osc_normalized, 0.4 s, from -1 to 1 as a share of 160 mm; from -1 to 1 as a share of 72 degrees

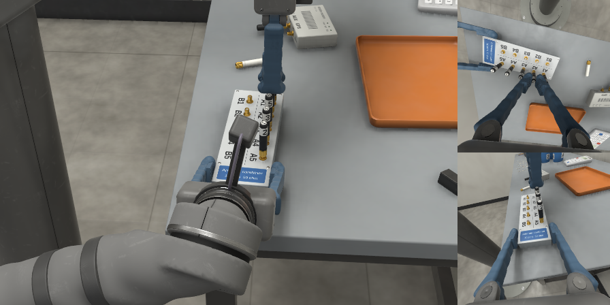R 404 -22 24, -28 86 -42, 95 31 0, 69. L 387 103 85, 0 0 -100, -40 92 0, 8. Camera 694 -627 604, -35 69 -63, 90 45 -1

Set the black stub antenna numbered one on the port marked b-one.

[0.000, 0.000, 0.000, 0.000, 0.000, 0.000, 0.05, 0.001, 0.002, 0.004, 0.001, -0.001, 0.672, 1.00]
